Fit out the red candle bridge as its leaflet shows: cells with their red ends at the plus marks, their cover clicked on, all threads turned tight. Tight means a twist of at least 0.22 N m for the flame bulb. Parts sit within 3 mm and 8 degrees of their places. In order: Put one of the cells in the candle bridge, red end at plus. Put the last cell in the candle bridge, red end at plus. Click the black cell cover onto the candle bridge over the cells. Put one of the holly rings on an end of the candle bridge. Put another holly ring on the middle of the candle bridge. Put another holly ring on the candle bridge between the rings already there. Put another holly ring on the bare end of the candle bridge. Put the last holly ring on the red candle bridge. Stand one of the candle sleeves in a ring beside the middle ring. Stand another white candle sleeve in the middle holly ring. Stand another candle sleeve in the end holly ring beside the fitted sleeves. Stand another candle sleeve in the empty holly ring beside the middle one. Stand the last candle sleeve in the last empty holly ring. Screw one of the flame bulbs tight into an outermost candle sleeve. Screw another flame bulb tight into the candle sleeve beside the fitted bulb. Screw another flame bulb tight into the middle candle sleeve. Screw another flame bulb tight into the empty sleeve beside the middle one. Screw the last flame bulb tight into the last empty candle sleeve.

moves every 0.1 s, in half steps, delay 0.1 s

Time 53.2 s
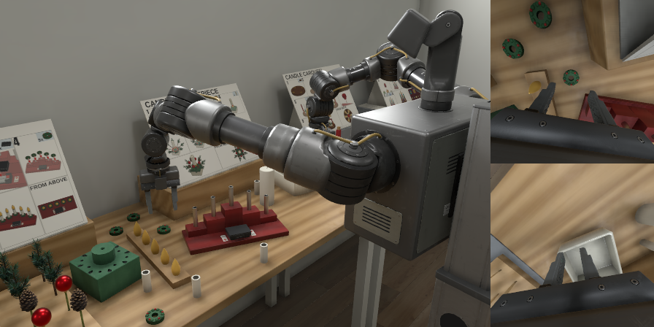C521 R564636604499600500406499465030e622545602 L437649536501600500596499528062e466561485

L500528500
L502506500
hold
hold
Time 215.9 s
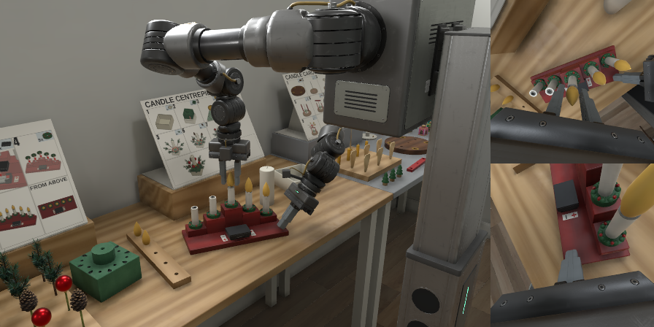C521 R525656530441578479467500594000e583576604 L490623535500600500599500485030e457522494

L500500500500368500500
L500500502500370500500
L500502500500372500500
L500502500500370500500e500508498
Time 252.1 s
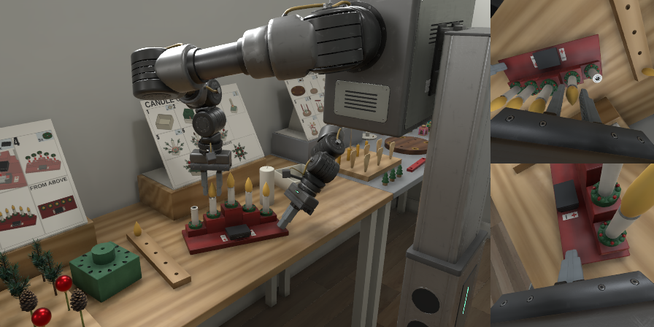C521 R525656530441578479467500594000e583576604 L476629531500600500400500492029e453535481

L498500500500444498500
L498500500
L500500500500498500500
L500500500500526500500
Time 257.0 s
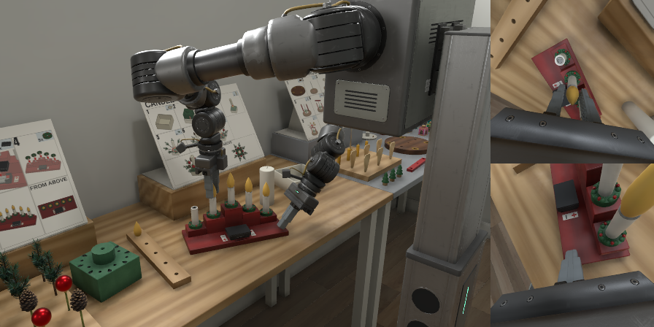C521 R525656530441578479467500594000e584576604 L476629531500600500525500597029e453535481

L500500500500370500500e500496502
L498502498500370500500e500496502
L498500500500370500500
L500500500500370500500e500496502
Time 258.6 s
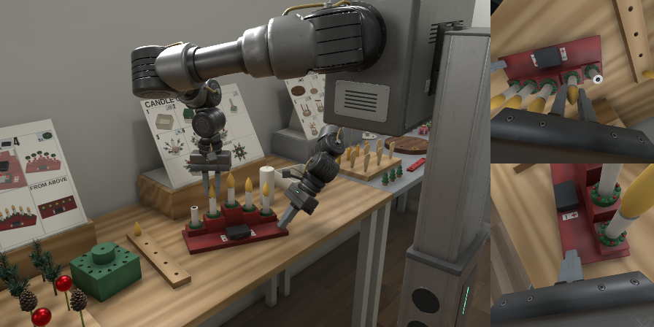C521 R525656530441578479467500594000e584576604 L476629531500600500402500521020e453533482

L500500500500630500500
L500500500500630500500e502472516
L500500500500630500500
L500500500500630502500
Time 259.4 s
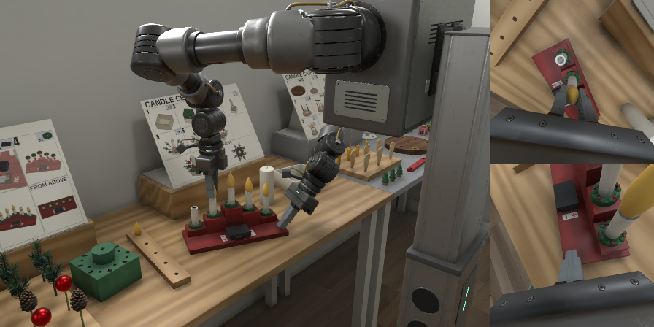C521 R525656530441578479467500594000e584576604 L476629531500600500543500590020e454524487

L500500500500630500500
L500500500500630500500e500502500
L500500500500630500500
L500500500500630500500e499506496
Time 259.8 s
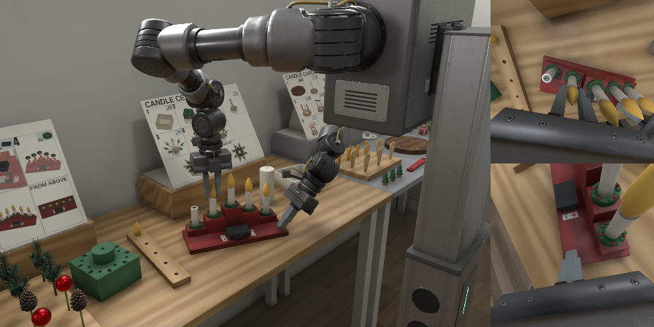C521 R525656530441578479467500594000e584576604 L476629531500600500599500511020e454521488

L500500500500628500500
L500500500500630500500e499504496
L500500500500630500500
L500500502500630500500e500500500
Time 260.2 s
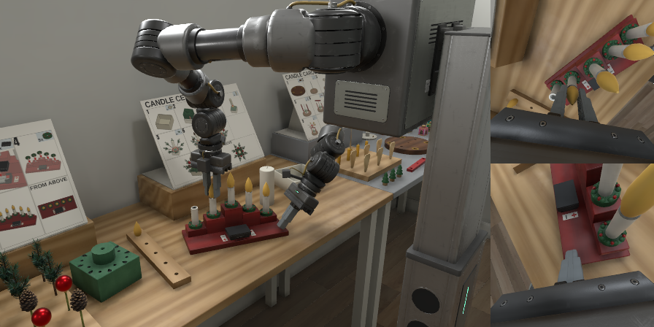C521 R525656530441578479467500594000e584576604 L476629531500600500572500430021e454522488

L500500500500632500500e500500500
L500500500500606500500
L500500500500560500500
hold
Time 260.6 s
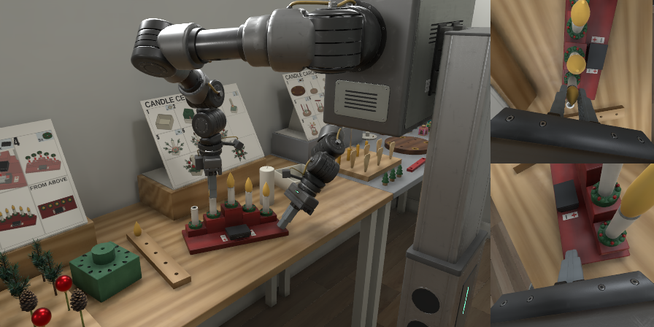C521 R525656530441578479467500594000e584576604 L476629531500600500511500401021e454521489

hold
hold
L498500500500502500510
L498500500500502500508
hold
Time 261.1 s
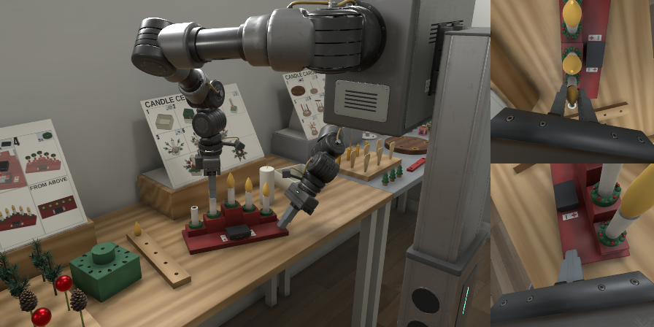C521 R525656530441578479467500594000e584576604 L476629531500600500510500400031e454521489

hold
L500490500
L500472500
L498452502
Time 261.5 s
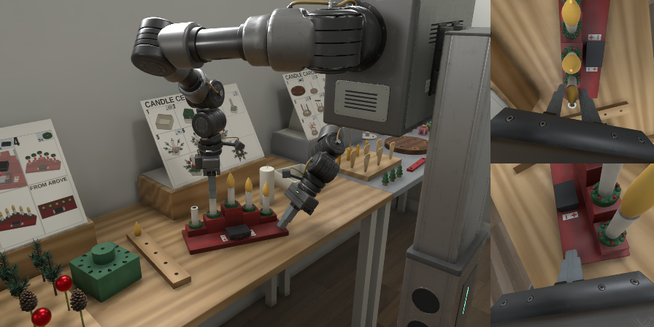C521 R525656530441578479467500594000e584576604 L476628531500600500509500400029e454519488

L498440502500498500500
L496446501500496500500
L494470499498494500500
L480492497498480498515
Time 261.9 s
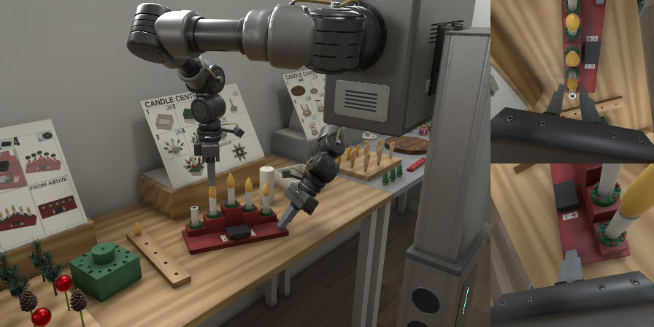C521 R525656530441578479467500594000e584576604 L476618531499600501511501401029e453513487

L456506494500456498500
L433518490500432500500
L415530488500414500500
L407536487500404500500
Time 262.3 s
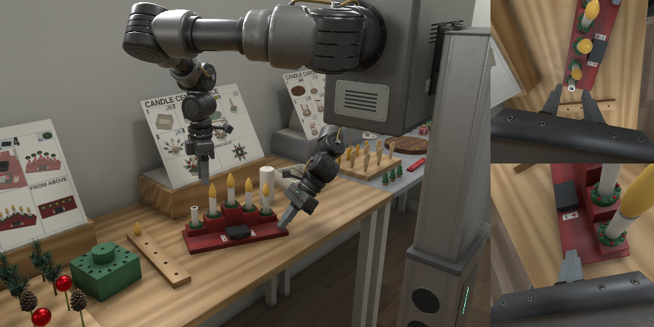C521 R525656530441578479467500594000e584576604 L468618530500600500537500407044e451514483

L403538486500398500500
L403538488500398502500
L401538486500400502500
L403538486500402502500
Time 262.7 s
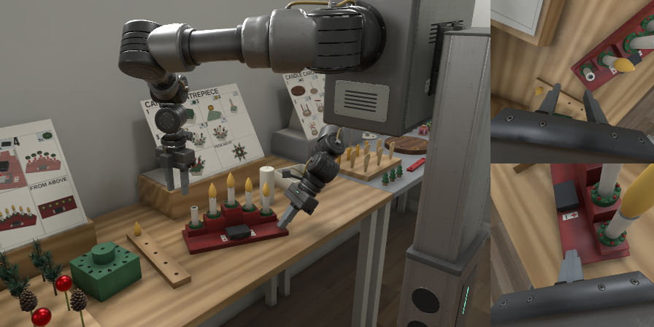C521 R525656530441578479467500594000e584576604 L447627527500600500592499460044e450524476

L403540486500400500500
L407546487502402502500
L411556489502408502500
L430556492500430502500
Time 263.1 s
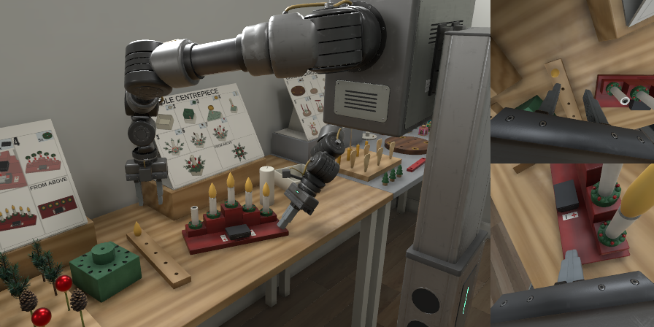C521 R525656530441578479467500594000e584576604 L428635524501600500596500527044e453535479

L460546496500458502500
L484528500500484502500
L496514501
hold
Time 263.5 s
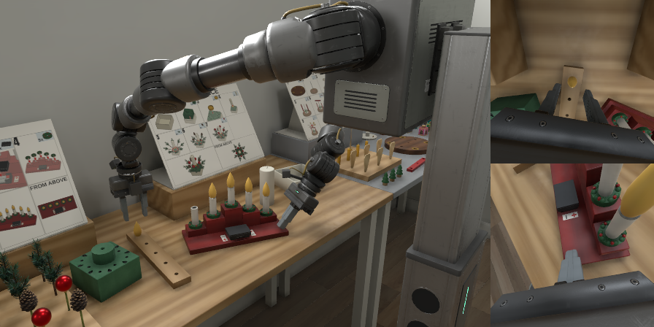C521 R525656530441578479467500594000e584576604 L420643523500600500586500552044e457542485

hold
hold
hold
L500518502
L502538502
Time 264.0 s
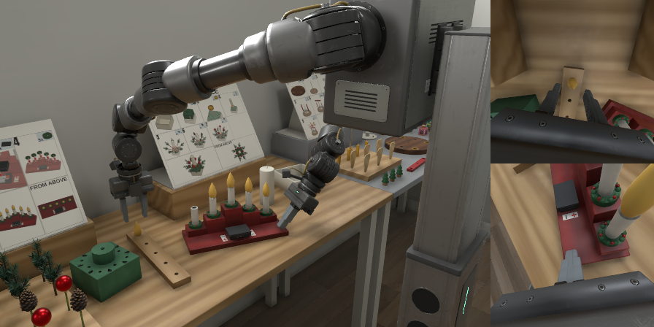C521 R525656530441578479467500594000e584576604 L420643523500600500586500551044e457542485

L502554500
L500554500
L500544500
L500528502
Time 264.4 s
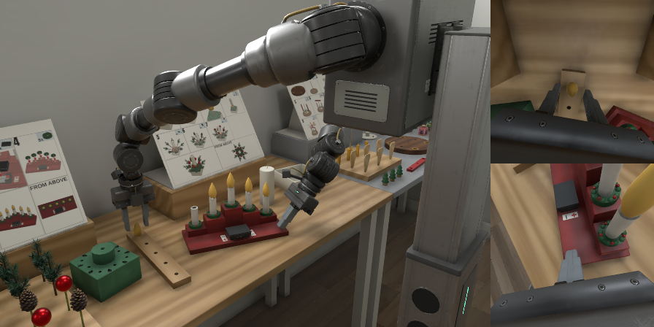C521 R525656530441578479467500594000e584576604 L421654523500600500586500551044e465552493

L498512502
hold
hold
L498500500500500500460
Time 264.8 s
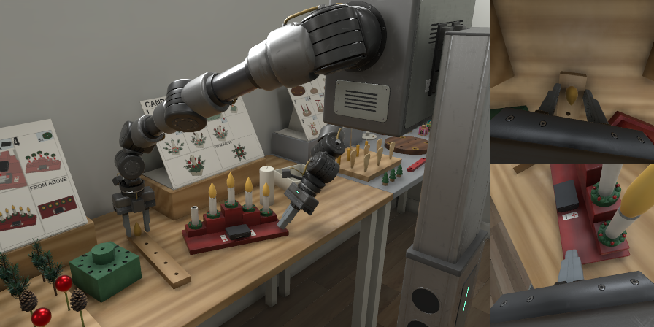C521 R525656530441578479467500594000e584576604 L421656524500600500586500551044e467555495

L498500500500500500460
L500500500500500500460
L500500500500500500460
hold
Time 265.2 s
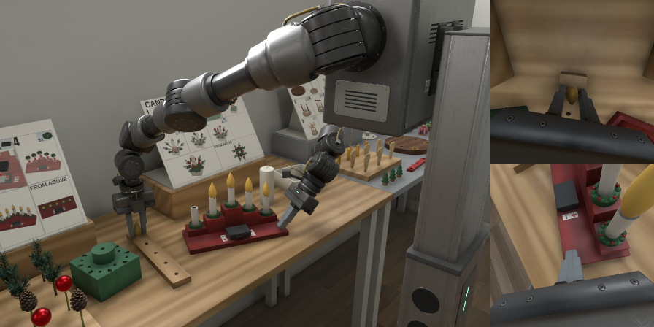C521 R525656530441578479467500594000e584576604 L421656523500600500586500551021e467554494

hold
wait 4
L500482500
L502464500500496500500
L508454501500478500500
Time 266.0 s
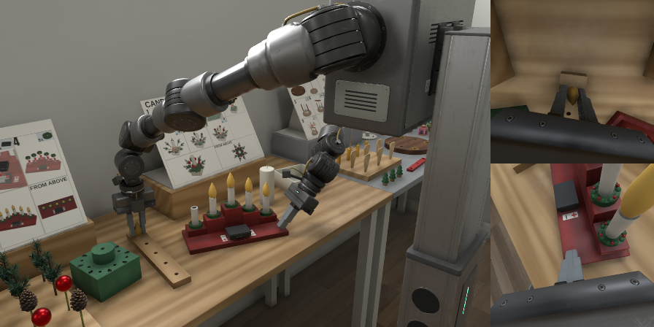C521 R525656530441578479467500594000e584576604 L421655523500600500586500551021e465553493

L522458501500456498500
L536458503500426498500
L546460504500402500500
L550462505500390500500
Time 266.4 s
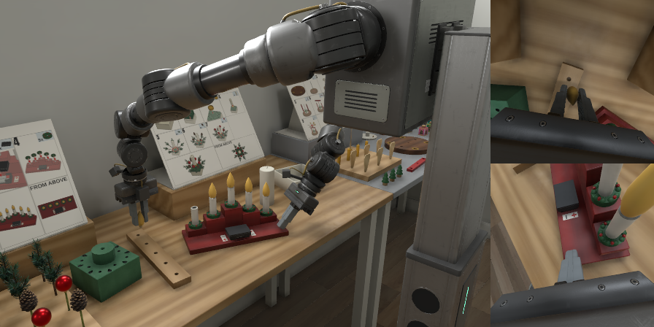C521 R525656530441578479467500594000e584576604 L424646524500600500567500574021e457546482

L552466503500388498500e488502458
L552468503500388498500e491500466
L552466505500386498500e491496475
L550468505500388498500e490482484
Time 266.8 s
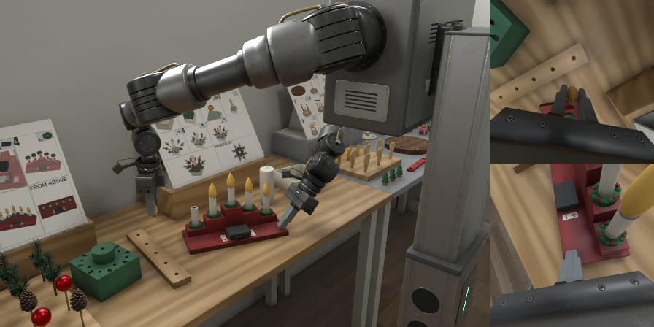C521 R525656530441578479467500594000e584576604 L436638524499600500488500599021e453545471

L552466505500386498500e487466492
L552468503498386498500e488458498
L552468503498386498500e490458503
L552468503500386498500e491458509
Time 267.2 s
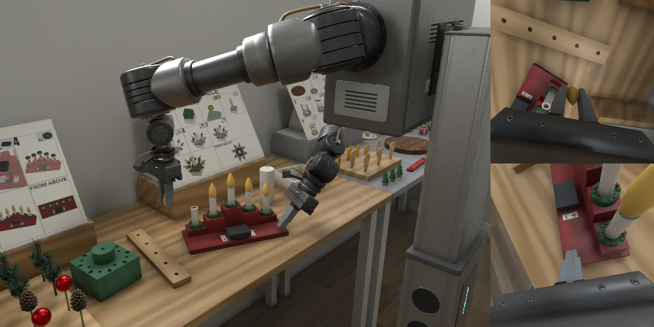C521 R525656530441578479467500594000e584576604 L445632525499600500427499569021e451540470

L552468503500386498500e493460509
L552468503500386498500e495464509
L550470505500390498500e497470510
L544480504500406498500e498476512
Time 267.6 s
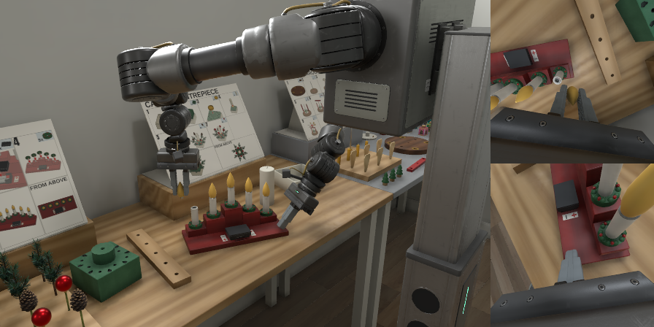C521 R525656530441578479467500594000e584576604 L457624526499600500401500488021e449531471

L534490503498426498500e500480514
L520498503498454500500e502490514
L508504501500478500500e501502504
L502510500500492500500e502506502
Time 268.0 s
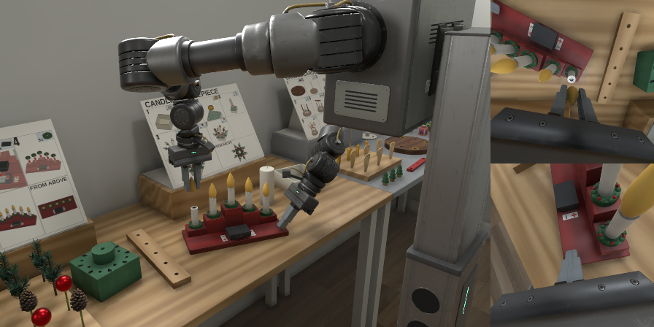C521 R525656530441578479467500594000e584576604 L463622526500600500416499446021e450528473

L500514500
hold
hold
L500502500
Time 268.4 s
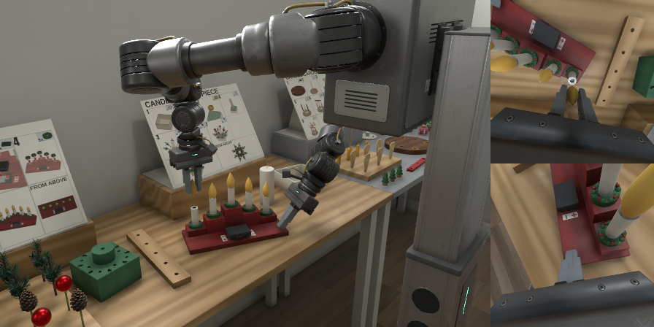C521 R525656530441578479467500594000e584576604 L463624526500600500417500444021e450529474

hold
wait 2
L498522500
L498540500
L500544500
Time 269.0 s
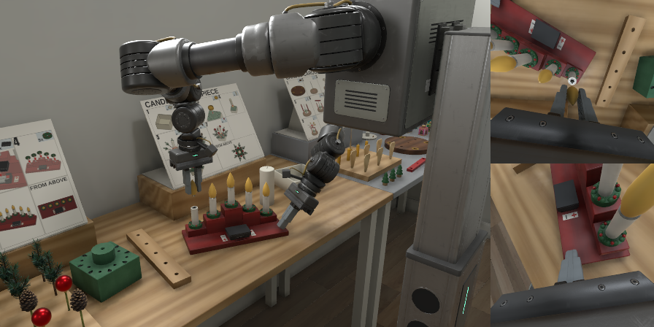C521 R525656530441578479467500594000e584576604 L463627526500600499417500444021e450532474

L500532502
L500522502
L498514500
L498510500
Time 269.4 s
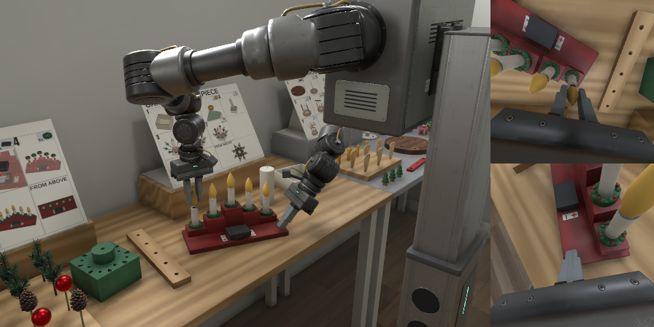C521 R525656530441578479467500594000e584576604 L463633526500600500417500444021e451535474

L500508500500508500500
L500504502500550500500
L498502502500596498500e497478506
L500502502500622498500
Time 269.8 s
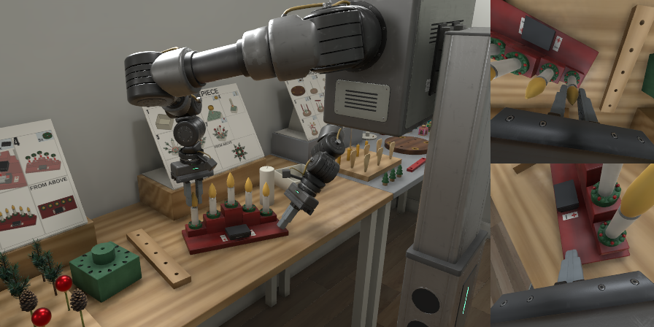C521 R525656530441578479467500594000e584576604 L463634526500600500407499463021e451534475

L500502502500628500500
L500502500500630500500e500474516
L500502500500632500500
L500502500500630500500
